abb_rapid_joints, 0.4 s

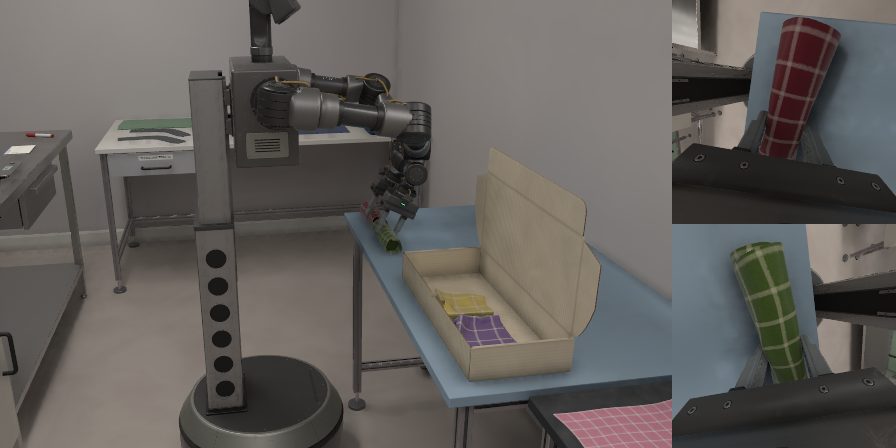R joints 83 0 -119 77 -67 24 76, 416 -56 30, -44 -3 -90, -90 -2 44, 45. L joints 84 7 -122 82 -66 23 75, 421 115 30, -44 4 -90, 90 2 -44, 45. Torso joints 789. Base. Camera -66 -2000 776, 15 93 -34, 99 -16 -1
T_ROB_R: MoveAbsJ [82.7,-0.3,-119.5,76.9,-67.2,24.5,75.9], vmax, fine, tool0;
T_ROB_R: g_MoveTo 45.3;
T_ROB_L: MoveAbsJ [84.3,6.8,-121.7,82.3,-66.1,23.3,75.4], vmax, fine, tool0;
T_ROB_L: g_MoveTo 44.9;
Set_torso [789.1];
Set_base [0.0,0.0,0.0];

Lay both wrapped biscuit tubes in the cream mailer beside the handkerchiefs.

T_ROB_R: MoveAbsJ [82.9,-0.2,-119.3,77.2,-67.3,24.5,76.1], vmax, fine, tool0;
T_ROB_R: g_MoveTo 40.2;
T_ROB_L: MoveAbsJ [84.5,6.9,-121.6,82.5,-66.2,23.3,75.5], vmax, fine, tool0;
T_ROB_L: g_MoveTo 40.9;
